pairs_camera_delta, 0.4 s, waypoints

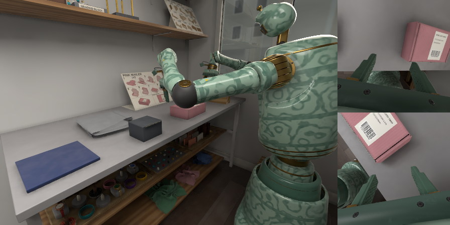R 270 -188 1152, -29 95 15, -43 -27 86, 70. L 19 -89 869, 13 76 63, 65 -55 53, 70. Base. Camera 338, -2 -95 -30

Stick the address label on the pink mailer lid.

R: position x=+22 y=-16 z=+16 rotation rx=-1.1 ry=+4.0 rz=+2.4 | L: position x=+0 y=+0 z=+0 rotation rx=-0.2 ry=+0.0 rz=+0.5 | base forward=+0 left=+0 turn_left=+0.0
